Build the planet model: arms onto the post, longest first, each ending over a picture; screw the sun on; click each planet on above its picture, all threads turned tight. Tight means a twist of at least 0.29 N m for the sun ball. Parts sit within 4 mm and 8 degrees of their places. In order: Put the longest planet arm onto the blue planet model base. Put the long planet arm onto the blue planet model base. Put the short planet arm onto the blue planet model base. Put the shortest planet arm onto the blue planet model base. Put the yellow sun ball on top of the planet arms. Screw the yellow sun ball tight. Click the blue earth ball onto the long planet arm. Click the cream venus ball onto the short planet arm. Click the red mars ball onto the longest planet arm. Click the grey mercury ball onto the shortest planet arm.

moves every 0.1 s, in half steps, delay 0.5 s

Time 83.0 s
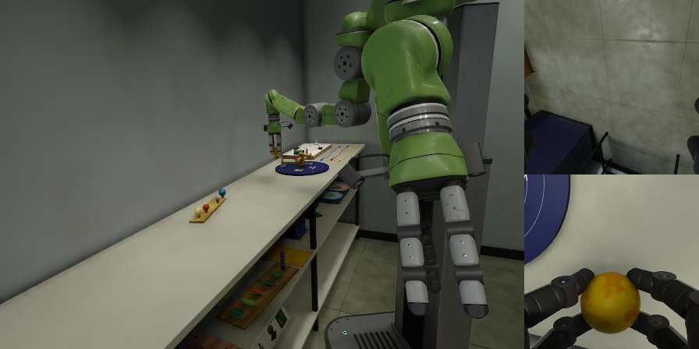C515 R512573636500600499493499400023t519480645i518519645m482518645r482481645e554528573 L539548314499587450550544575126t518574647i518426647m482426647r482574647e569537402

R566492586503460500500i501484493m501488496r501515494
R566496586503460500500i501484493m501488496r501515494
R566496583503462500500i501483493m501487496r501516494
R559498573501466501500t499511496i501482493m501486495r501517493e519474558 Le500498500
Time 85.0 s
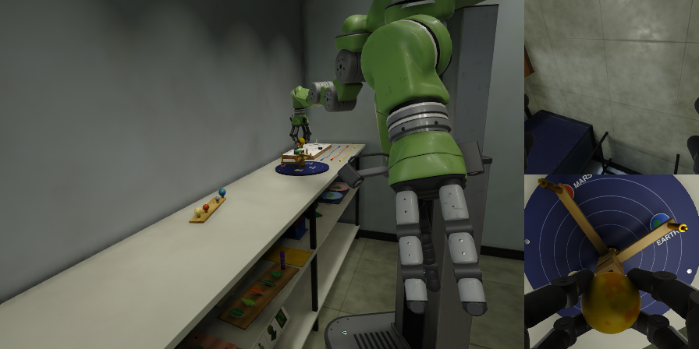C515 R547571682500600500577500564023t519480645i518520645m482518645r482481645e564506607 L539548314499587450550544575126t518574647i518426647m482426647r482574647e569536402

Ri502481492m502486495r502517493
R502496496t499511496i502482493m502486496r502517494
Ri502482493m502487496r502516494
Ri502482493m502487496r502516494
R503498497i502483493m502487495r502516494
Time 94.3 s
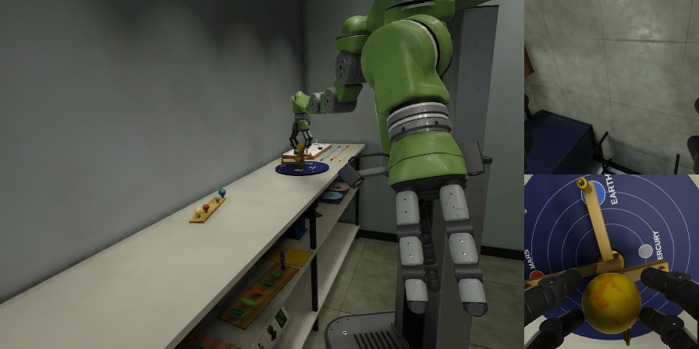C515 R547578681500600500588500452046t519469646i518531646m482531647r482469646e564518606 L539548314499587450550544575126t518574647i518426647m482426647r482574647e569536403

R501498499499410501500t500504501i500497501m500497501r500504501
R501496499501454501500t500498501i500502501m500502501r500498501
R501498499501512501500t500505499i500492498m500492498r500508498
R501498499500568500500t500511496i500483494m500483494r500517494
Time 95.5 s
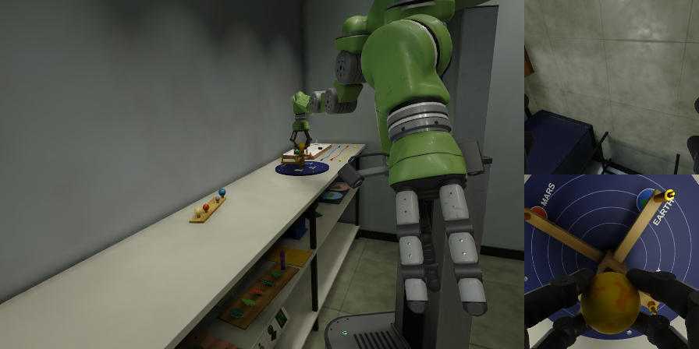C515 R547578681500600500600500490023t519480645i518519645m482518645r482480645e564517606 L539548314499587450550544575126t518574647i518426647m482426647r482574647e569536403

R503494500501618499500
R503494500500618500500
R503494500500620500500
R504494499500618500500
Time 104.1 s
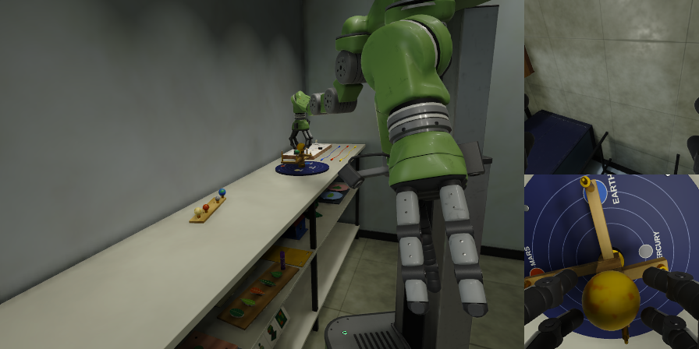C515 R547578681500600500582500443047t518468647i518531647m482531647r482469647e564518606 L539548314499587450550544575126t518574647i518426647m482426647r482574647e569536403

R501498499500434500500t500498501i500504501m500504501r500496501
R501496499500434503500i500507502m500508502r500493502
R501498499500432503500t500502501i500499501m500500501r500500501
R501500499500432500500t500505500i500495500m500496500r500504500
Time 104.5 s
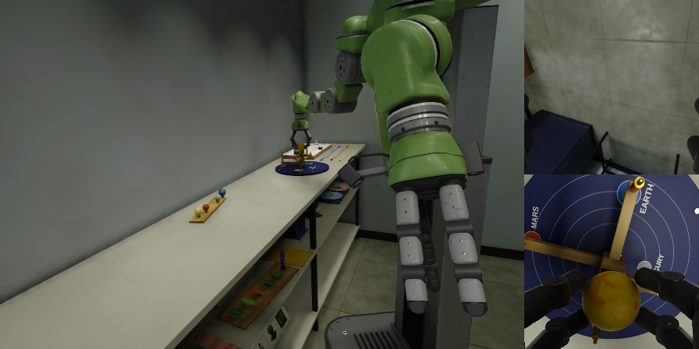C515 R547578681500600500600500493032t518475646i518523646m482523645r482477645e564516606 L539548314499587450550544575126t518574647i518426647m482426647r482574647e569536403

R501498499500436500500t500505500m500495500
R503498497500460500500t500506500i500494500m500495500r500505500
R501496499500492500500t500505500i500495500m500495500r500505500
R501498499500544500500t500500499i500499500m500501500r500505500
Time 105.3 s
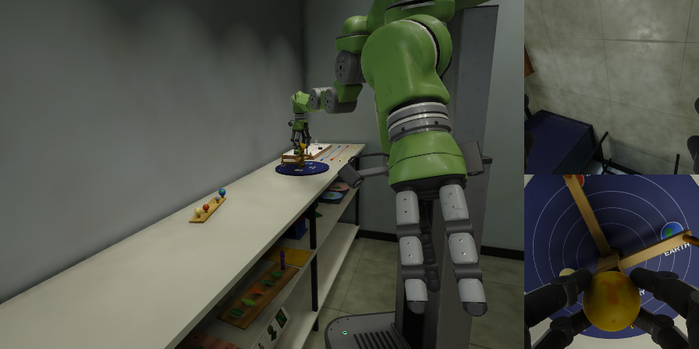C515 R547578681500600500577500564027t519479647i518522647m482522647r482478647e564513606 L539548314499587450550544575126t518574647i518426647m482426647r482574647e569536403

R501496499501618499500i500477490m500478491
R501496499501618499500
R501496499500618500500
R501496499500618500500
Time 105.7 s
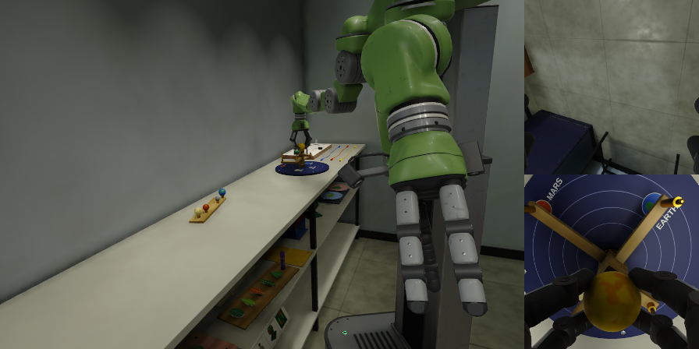C515 R547578681500600499600500509024t519480646i518520646m482521646r482480646e564515606 L539548314499587450550544575126t518574647i518426647m482426647r482574647e569536403

R501494499500618500500
R501494499501618499500
R501494499501618499500
R501494499500618500500
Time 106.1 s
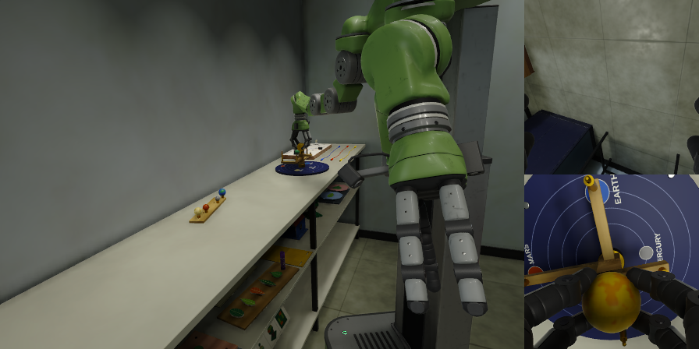C515 R547578681500600500566500425021t520482646i518519646m482519646r482481646e564519606 L539548314499587450550544575126t518574647i518426647m482426647r482574647e569536403

R501496499500618500500
R501496499500618500500
R503494497500618500500
R503494497500618500500
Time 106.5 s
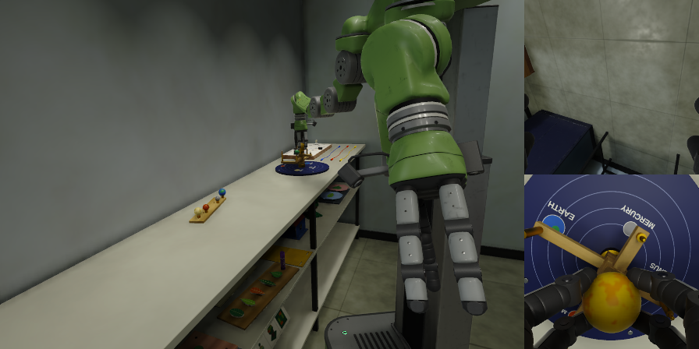C515 R547578681500600500489500401021t520482646i518519646m482519646r482481646e564522606 L539548314499587450550544575126t518574647i518426647m482426647r482574647e569536403

R501496499499618499500
R501494499500618500500
R503494497500618500500
R503494497500618500500
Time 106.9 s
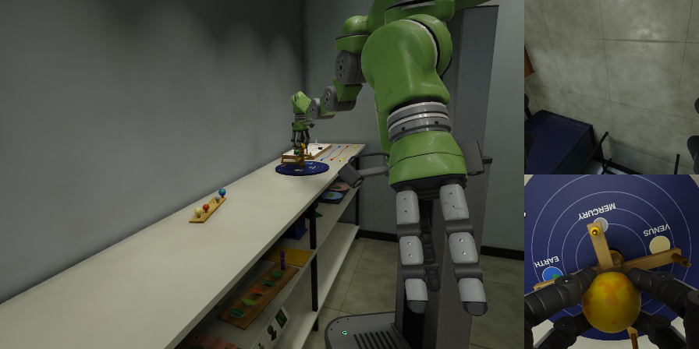C515 R547578681500600500419500441021t520482646i518519646m482519646r482481646e564524606 L539548314499587450550544575126t518574647i518426647m482426647r482574647e569536403

R501496499500618500500
R503494497500618500500
R503494497500618500500
R501496499500618500500
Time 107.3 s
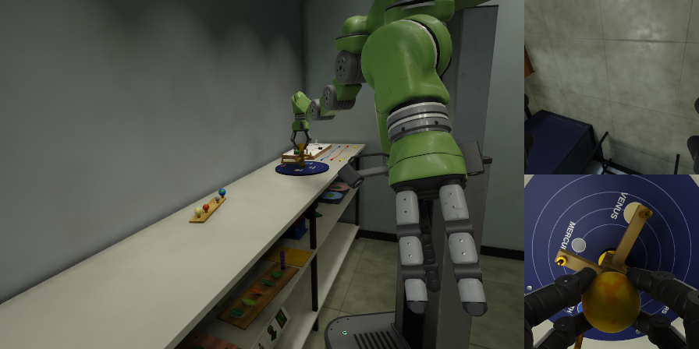C515 R547578681500600500402500520021t520482646i518519646m482519646r482481646e564525606 L539548314499587450550544575126t518574647i518426647m482426647r482574647e569536403

R503494497500620500500
R503494497500618500500t498515494i501478491m501479492r501521491
R501494499500610500500
R501494499500572500500i501478491m501479492r501521491
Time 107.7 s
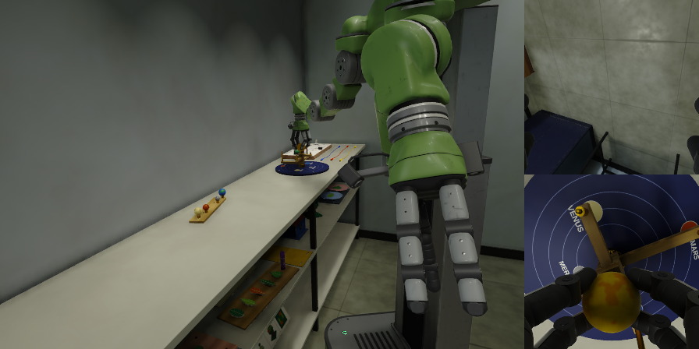C515 R547578681500600500449500586021t520482646i518519646m482519646r482481646e564526607 L539548314499587450550544575126t518574647i518426647m482426647r482574647e569536403

R503494497500530500500i501478491m501479492r501521492
Rt499513495i501481492m501482493r501518493
Rt499510496i501485494m501486495r501514495
Ri501484494m501486495r501515495
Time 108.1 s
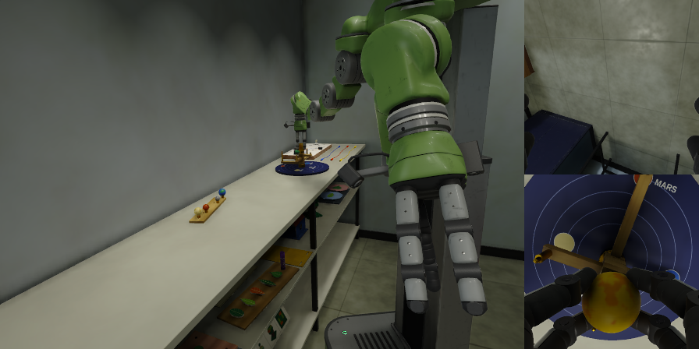C515 R547578681500600499528501596021t519482646i518519646m482519646r482481646e564526607 L539548314499587450550544575126t518574647i518426647m482426647r482574647e569536403

Ri501484494m501486495r501515495
Ri501484494m501486495r501515494
Ri501484494m501486495r501515494
Ri502484494m502486495r502515494
Ri502484494m502486495r502515494
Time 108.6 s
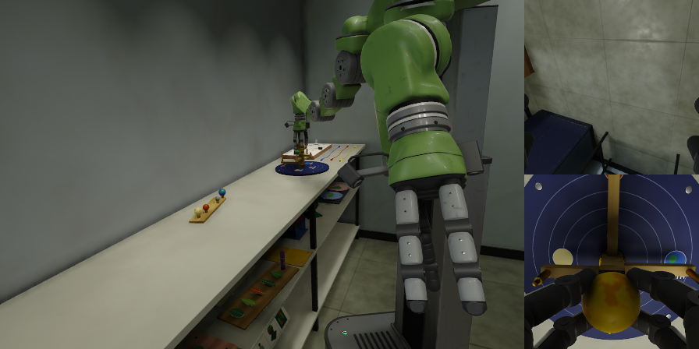C515 R547578681500600499541500591023t519480646i518520646m482520646r482479646e564526607 L539548314499587450550544575126t518574647i518426647m482426647r482574647e569536403

Ri502484494m502486495r502515494
Ri502484494m502486495r502515494
Rt499506498i501492498m501493498r501508498
Rt500499500i500499500m500499500r500501500
Ri500501500m500501500r500499500
R503494497t500499500i500501500m500501500r500499500
Rt500498500i500502500m500502500r500498500
Rt500498500i500502500m500502500r500498500
Rt499491500i500509500m500509500r500491500
Rt499489500i500510500m500510500r500489500
Rt499492500m500507500r500493500
Rt500497500i500503500
Rt500501500
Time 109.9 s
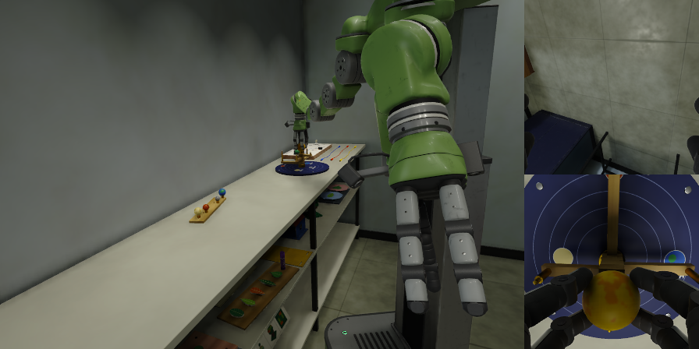C515 R547578681500600499541500591029t519477647i518523647m482523646r482477647e564526607 L539548314499587450550544575126t518574647i518426647m482426647r482574647e569536403

Rr500501500
hold
hold
hold
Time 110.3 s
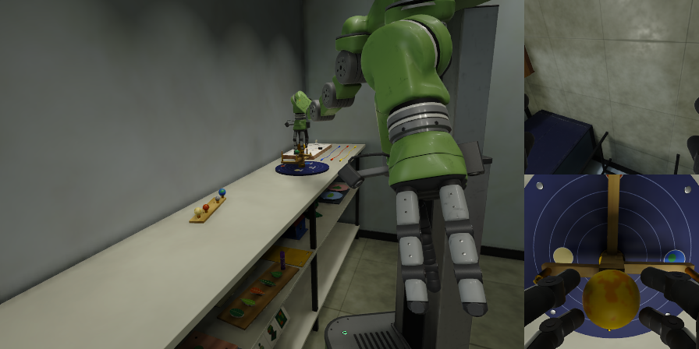C515 R547578681500600499541501591048t518468647i518532647m482531646r482468647e564525607 L539548314499587450550544575126t518574647i518426647m482426647r482574647e569536403

hold
R503498497501476501500
R503498497501432501500
R501498499500396500500
R501496499500384500500
R501496499500382500500
R503500497500382500500
R501500499500382500500
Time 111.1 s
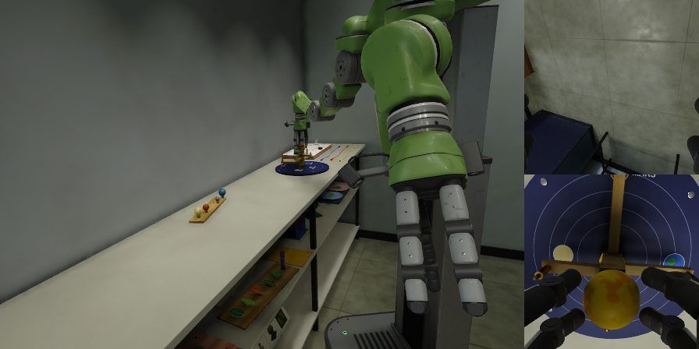C515 R547578681500600500530500595047t519469647i518532647m482531646r482469647e564526607 L539548314499587450550544575126t518574647i518426647m482426647r482574647e569536403

R501498499500382503500
R501496499499382501500
R501498499500382500500
R501498499500382500500
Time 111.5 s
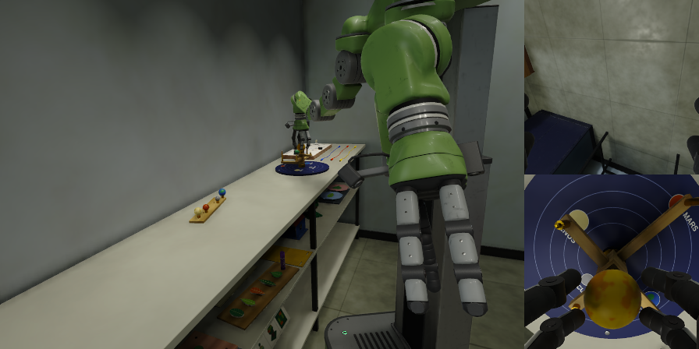C515 R547578681500600500442500582047t519469647i518532647m482531646r482469647e564525607 L539548314499587450550544575126t518574647i518426647m482426647r482574647e569536403

R503498497501382501500
R503496497501382501500
R503500497500382500500
R501498499500382500500
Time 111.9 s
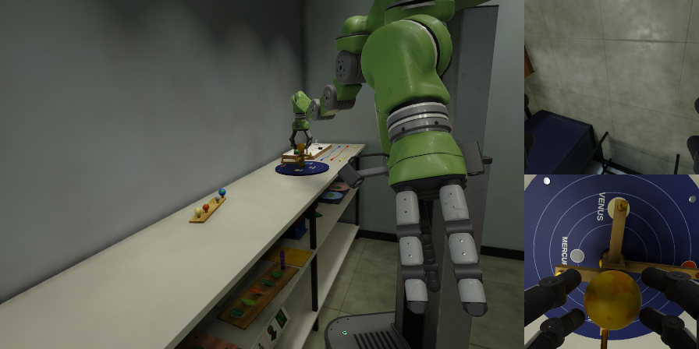C515 R547578681500600500401500512047t519469647i518532647m482531646r482469647e564524607 L539548314499587450550544575126t518574647i518426647m482426647r482574647e569536403

R501498499500382500500
R501498499500382500500
R501498499500382500500
R501498499500382500500
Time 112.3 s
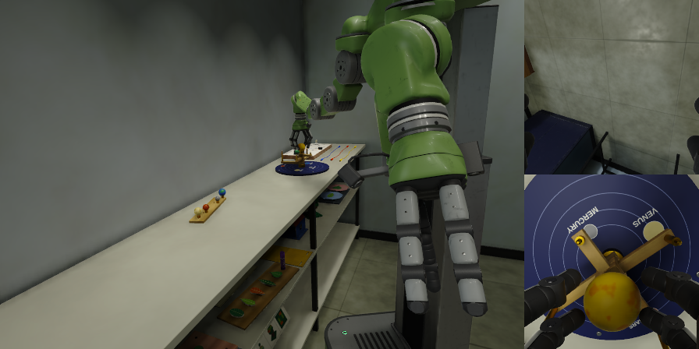C515 R547578681500600500424500434047t519469647i518532647m482531646r482469647e564523606 L539548314499587450550544575126t518574647i518426647m482426647r482574647e569536403

R501498499501382501500
R501498499500382503500
R503498497500382500500
R503498497500382500500t500501500i500498500m500499500r500501500
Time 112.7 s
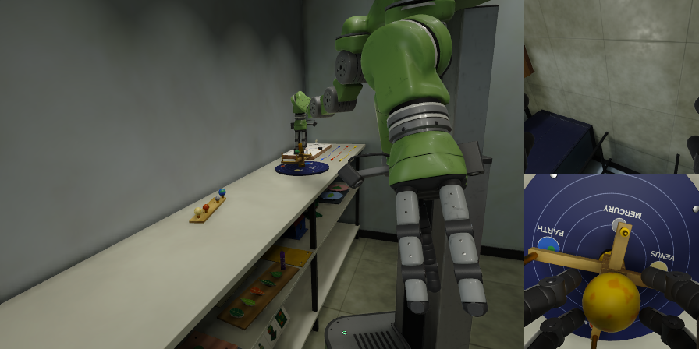C515 R547578681500600500498500400047t519469647i518532647m482531646r482469647e564521606 L539548314499587450550544575126t518574647i518426647m482426647r482574647e569536403

R501498499500382500500t500506499i500492499m500493499r500508499
R501498499500384500500t500503500i500497500m500498500r500502500e500492500
R501498499500382500500t500505499i500493499m500494499r500506499
R501498499500382503500t500509498i500488497m500488497r500512497
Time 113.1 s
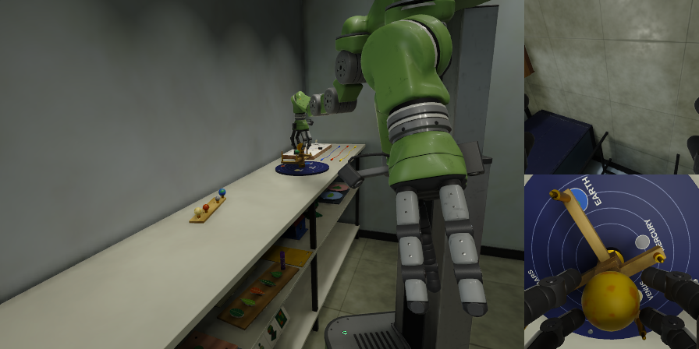C515 R547578681500600500573500432047t519469647i518532647m482531646r482469647e564519606 L539548314499587450550544575126t518574647i518426647m482426647r482574647e569536403

R501496499500382503500t500504500i500495500m500496500r500504500
R503498497500408500500t500503501i500497501m500497501r500503501
R503498497500452500500t500502500i500495499m500497500r500504500
R503498497500508500500t500508497i500485495m500487496r500514495
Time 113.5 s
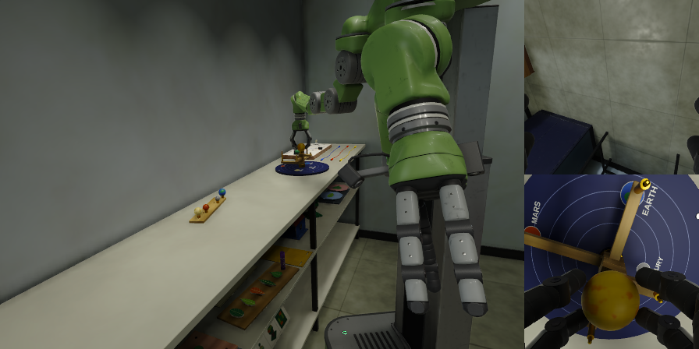C515 R547578681501600500600499497038t519473646i518527647m482527646r482473646e564517606 L539548314499587450550544575126t518574647i518426647m482426647r482574647e569536403

R501498499500564500500t500509496i500483493m500486495r500515494
R501496499500598500500i500484494m500488496r500513495
R501496499500610500500t500509497i500484494r500513496
R501496499500610500500t500511496i500482493m500487495r500515494
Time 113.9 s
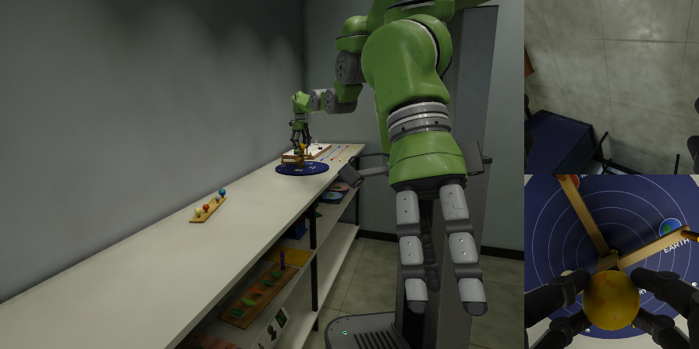C515 R547578681500600500576500565029t519477647i518523647m482522646r482478646e564514606 L539548314499587450550544575126t518574647i518426647m482426647r482574647e569536403

R501496499501610499500t499513495i500480492m500485494r500518493
R503494500501610499500i500479492m500484494r500519493
R503494500501610499500r500518493
R503494500500610500500
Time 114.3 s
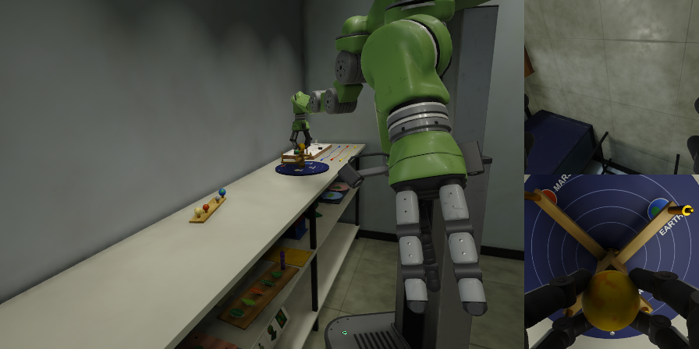C515 R547578681500600499599500513027t519478646i518521646m482519645r482480645e564517606 L539548314499587450550544575126t518574647i518426647m482426647r482574647e569536403

R503494500500610500500
R504494499500610500500
R504494499501610499500
R504494499501610499500
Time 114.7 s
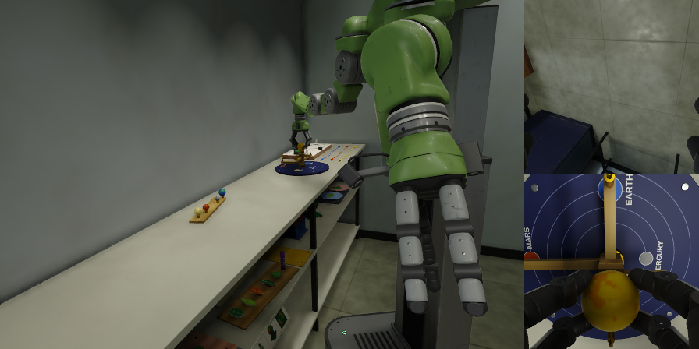C515 R547578681500600500580500440026t519479645i518521646m482519645r482480645e564520606 L539548314499587450550544575126t518574647i518426647m482426647r482574647e569536403

R504494499500612500500
R506494498500612500500
R506494498500610500500
R506494498500610500500
